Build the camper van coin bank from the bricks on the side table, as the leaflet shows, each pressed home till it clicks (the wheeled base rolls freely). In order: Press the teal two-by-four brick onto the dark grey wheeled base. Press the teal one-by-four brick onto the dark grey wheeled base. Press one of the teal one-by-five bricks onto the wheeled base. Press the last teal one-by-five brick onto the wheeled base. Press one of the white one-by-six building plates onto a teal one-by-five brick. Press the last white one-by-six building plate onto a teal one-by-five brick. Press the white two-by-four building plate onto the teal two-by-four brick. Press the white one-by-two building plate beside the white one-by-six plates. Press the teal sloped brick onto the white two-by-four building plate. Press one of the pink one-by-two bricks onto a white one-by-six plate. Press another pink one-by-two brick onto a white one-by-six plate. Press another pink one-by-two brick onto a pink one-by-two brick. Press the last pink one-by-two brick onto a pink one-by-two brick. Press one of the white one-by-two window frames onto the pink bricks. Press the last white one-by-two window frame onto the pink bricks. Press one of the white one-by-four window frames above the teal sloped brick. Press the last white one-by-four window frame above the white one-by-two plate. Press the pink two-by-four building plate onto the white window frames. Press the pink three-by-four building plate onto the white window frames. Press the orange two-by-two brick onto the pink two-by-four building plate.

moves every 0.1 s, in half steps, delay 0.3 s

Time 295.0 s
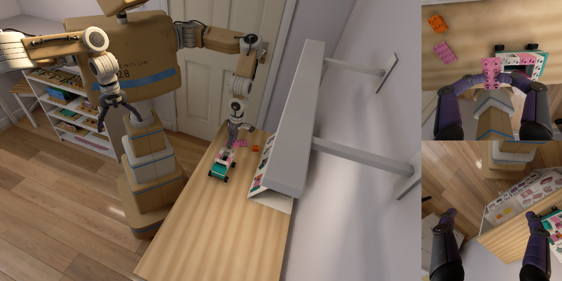C544 R425644413499600500589501546126t500426646i500574647e380566389 L537689435500600500459500409017t500517630i500483631e548593481

hold
hold
hold
hold
hold
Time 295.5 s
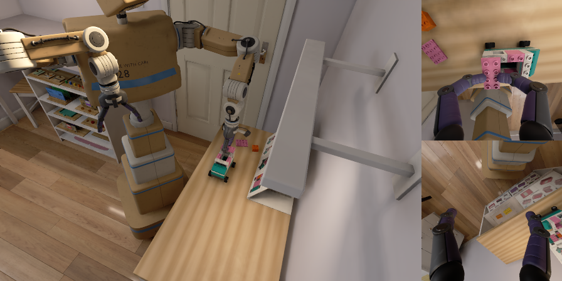C544 R425644413499600500589500546126t500426646i500574647e380566389 L533691431500600499459499409017t500517630i500483631e546594478

L499496503
hold
hold
L498498501
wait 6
L496502502502500499500
L494508501504500498500t500497498
L496510500
L498508501
L497512504
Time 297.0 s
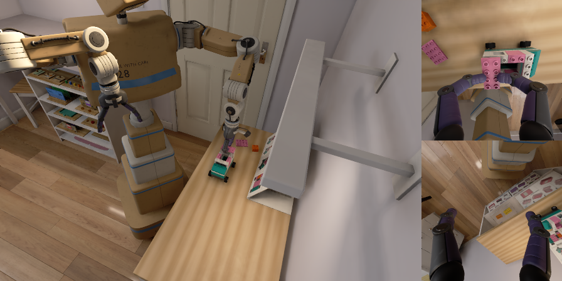C544 R425644413499600500589500546126t500426646i500574647e380566389 L533691431500600500459500409017t500517630i500483631e546595477

L497514504
L497518504i500505499
L497522504
L497518504t500496499i500507498
L498514505
